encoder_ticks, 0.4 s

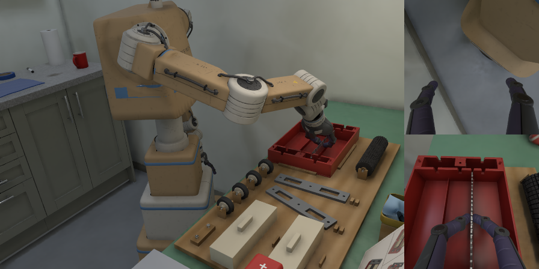R joints 68 25 -77 72 -51 -9 157, 525 -98 867, 31 49 -82, 84 -54 0, 0, tips 0 -8 146, 0 7 146. L joints -17 12 -16 40 -4 -14 61, 47 333 463, 9 0 -100, -76 -65 -6, 126, tips 0 75 146, 0 -74 147. Torso joints 527. Base. Camera 293 -1115 1409, -14 89 -43, 99 11 -9
2818,2330,1173,2868,1463,1941,3838,0,0,-8,146,0,7,146,1851,2183,1867,2504,1998,1883,2738,126,0,75,146,0,-74,147,527,0,0,2048

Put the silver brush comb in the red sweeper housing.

2818,2329,1172,2867,1463,1942,3837,18,0,-18,146,0,17,147,1851,2183,1867,2505,1998,1883,2738,126,0,75,146,0,-74,147,527,0,0,2048
